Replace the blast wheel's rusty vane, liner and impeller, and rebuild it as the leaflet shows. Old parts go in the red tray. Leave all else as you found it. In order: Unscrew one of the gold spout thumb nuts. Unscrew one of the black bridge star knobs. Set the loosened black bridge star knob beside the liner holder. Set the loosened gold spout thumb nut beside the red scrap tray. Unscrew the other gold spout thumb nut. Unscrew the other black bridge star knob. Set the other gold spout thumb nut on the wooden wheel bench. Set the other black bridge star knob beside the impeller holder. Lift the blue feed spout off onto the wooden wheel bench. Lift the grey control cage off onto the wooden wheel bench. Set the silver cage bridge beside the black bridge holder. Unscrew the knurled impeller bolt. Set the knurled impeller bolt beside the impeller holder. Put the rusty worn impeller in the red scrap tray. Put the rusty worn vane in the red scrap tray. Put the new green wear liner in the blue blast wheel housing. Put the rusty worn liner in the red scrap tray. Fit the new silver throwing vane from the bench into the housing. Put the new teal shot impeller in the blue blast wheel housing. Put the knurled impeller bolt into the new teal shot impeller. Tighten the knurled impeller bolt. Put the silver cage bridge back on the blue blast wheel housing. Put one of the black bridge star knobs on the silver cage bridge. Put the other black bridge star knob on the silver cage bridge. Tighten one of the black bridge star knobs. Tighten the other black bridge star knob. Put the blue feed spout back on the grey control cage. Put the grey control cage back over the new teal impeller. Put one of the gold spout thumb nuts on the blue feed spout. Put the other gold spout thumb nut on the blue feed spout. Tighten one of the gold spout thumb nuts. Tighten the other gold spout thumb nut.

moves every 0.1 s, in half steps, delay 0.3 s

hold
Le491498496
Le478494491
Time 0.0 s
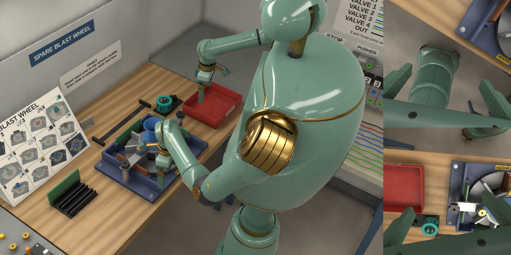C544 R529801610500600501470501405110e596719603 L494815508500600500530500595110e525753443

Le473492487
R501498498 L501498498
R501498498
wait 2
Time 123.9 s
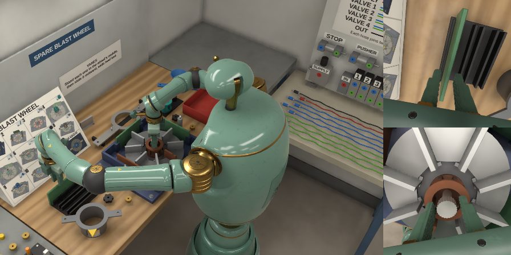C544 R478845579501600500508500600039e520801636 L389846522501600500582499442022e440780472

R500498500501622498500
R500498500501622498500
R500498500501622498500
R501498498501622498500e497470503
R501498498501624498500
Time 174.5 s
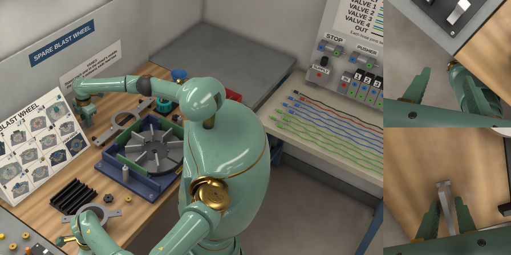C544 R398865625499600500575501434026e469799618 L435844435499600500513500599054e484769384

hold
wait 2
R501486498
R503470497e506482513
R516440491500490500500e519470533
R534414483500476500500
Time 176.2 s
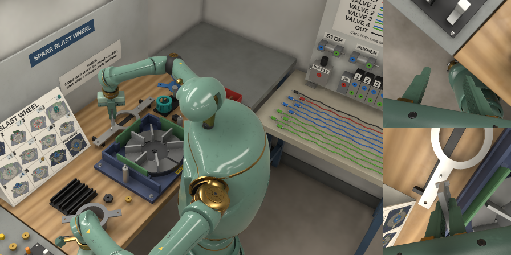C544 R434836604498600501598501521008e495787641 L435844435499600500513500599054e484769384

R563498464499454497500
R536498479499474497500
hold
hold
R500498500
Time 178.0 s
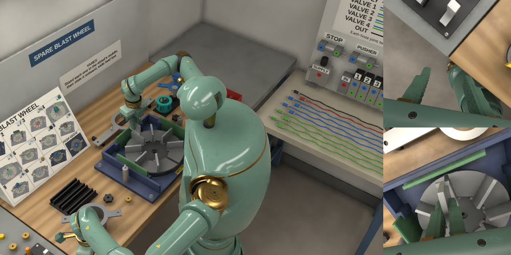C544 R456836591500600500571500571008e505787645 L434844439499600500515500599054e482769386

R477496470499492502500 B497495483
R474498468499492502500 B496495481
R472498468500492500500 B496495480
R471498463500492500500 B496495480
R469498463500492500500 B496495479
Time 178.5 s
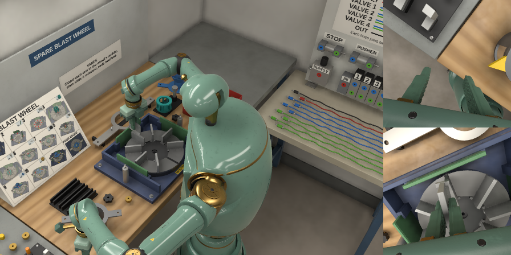C544 R456836591500600500571500571008e504789645 L432844447499600500521500598054e477769391

R468498460500492500500 B496494477
R466496459499492502500 B495494476
R464498459499490502500 B495494476
R465498457499490502500 B495493476
R463496456502490501500 B495493475
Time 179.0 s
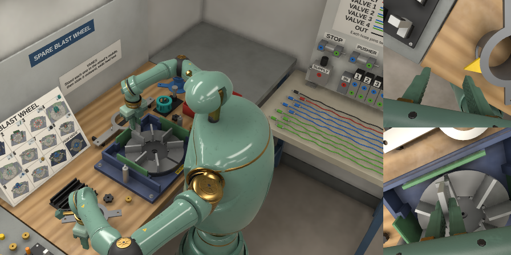C544 R456836591501600500571500571008e504792644 L429844459499600500528500596054e470769400

R463496456500490500500 B495494474
R465498457499490502500 B495494475
R464498454499490502500 B495493475
R465498457499490502500 B495493475
R465496457499490502500 B495494475
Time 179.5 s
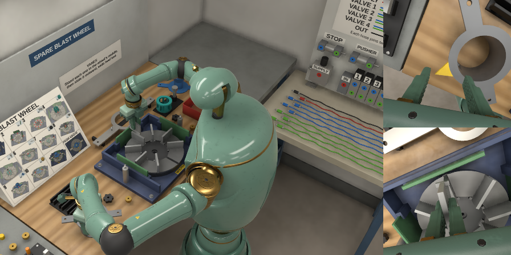C544 R457836592501600500571500570008e506793643 L428844473499600500537500593054e463769410

R467498457500490500500 B496494476
R465498457500492500500 B496494476
R466498461500492500500 B495494477
R469496464499492502500 B495494478
R471496463499492502500 B496494479
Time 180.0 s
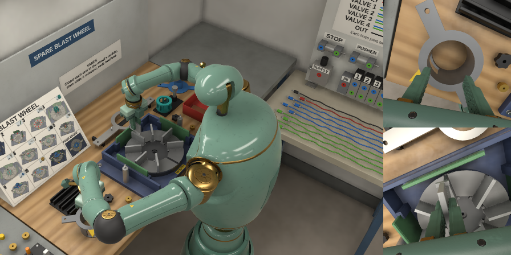C544 R457836592500600500571500571008e508794640 L428844487499600500545500589054e457769421

R473498464499492502500 B496495480
R474498468500492500500 B496495482
R475496469502492501500 B497496483
R478496472501494503500 B497496484
R480498475499496502500 B497496485
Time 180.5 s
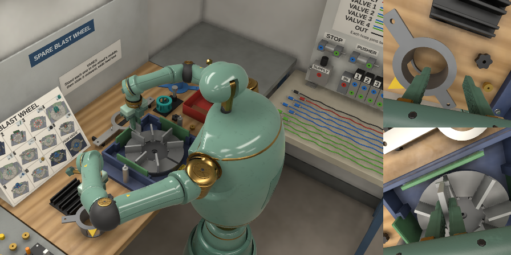C544 R457836592500600500571500570008e512794637 L429844499499600500552500586054e453769431

R483498478500496500500 B498497487
R486498482500494500500 B498497489
R487498484 B498497491
R490498486 B498498493
R493496491499498502500 B499499494
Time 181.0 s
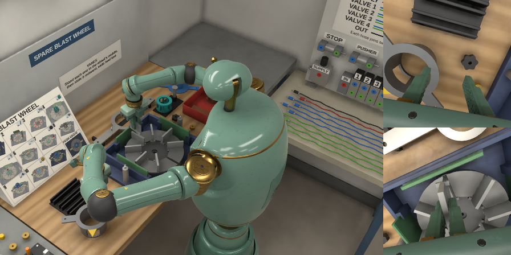C544 R457836592500600500571500570008e514794634 L430844507499600500556500583054e450769438

R495498492 B500499496
R498498495500498500500
hold
hold
R503498499
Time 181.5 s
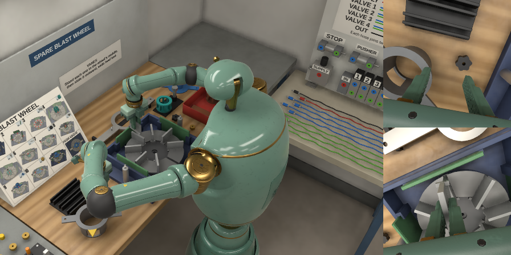C544 R457836592500600500571500570008e516794633 L430844510499600500558500581054e449769442

R508498495500498500500
R520498488500496500500
R542496473500492500500
R568500457500488500500
R585514447500484500500
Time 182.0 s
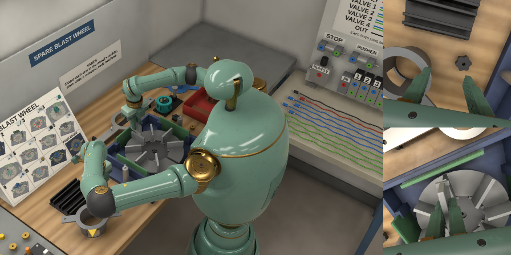C544 R458836591500600500570500571008e516794633 L430844510499600500558500581054e449769442

R588530444501482498500
R576550452501484498500e513542499
R557560464501488498500
R531556480
R514544492
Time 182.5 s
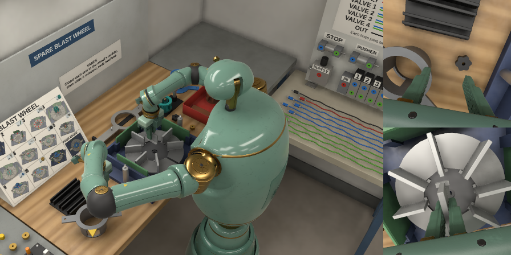C544 R476840580499600501561500579008e519796636 L430844510499600501558500581054e449769442

R503528497
R503512499
R500502500
hold
hold
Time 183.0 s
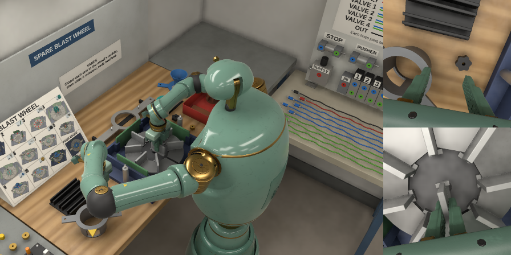C544 R482852576500600501558500582008e522806635 L430844510499600500558500581054e449769442

hold
R503502499498500499500
R502508501
R502508501
R500504500
R501502498
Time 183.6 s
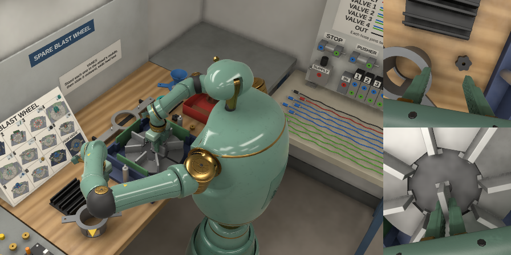C544 R482853576500600500558500582008e523807635 L430844510499600500558500581054e449769442

hold
hold
R502498501
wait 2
R501500498
R501502498
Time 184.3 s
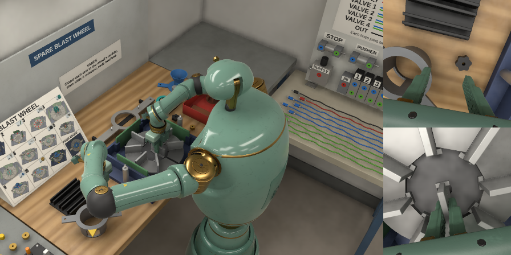C544 R482855576500600500558500582008e523808635 L430844510499600500558500581054e449769442

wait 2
R508502497
R514500492
R517500489
R518500487
R526500482
R533500476
R540500473e498508493
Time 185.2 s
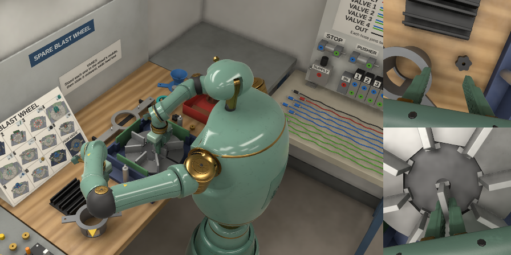C544 R484855575500600500558500581008e523808635 L430844510499600500558500581054e449769442

R540500473
R535500477
R526500482
R518500487
R514500490
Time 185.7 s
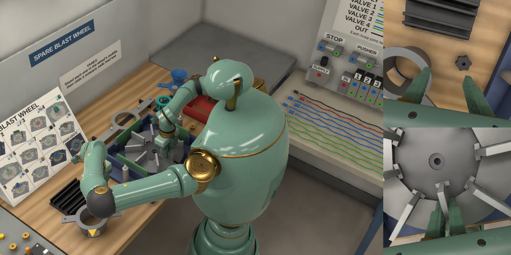C544 R492855569500600500558500581008e523809634 L430844510499600500558500581054e449769442

R508500495
hold
hold
hold
R505500498499500497512
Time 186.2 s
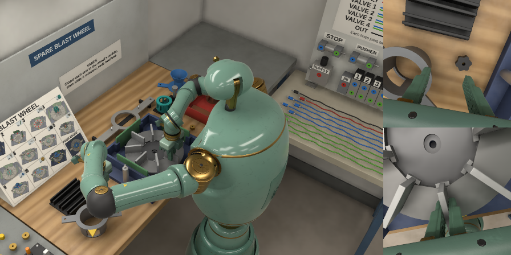C544 R496855566500600500558500582008e522809633 L430844510499600500558500581054e449769442

R505496498
R505486498
R505470498500500500500
R505438498
R501416503
R496426516501506498500e490436515
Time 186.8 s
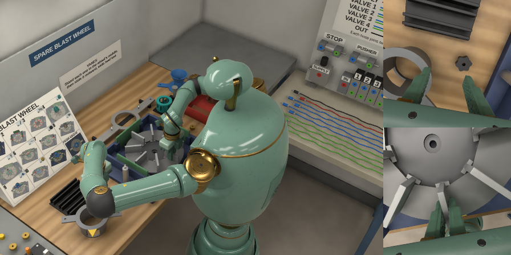C544 R496854566500600500558500582016e522808633 L430844510499600500558500581054e449769442

R493446534501512498540
R491470567498524499540
R489490596500536500540
R488500615501542498500
R486500621501544498500
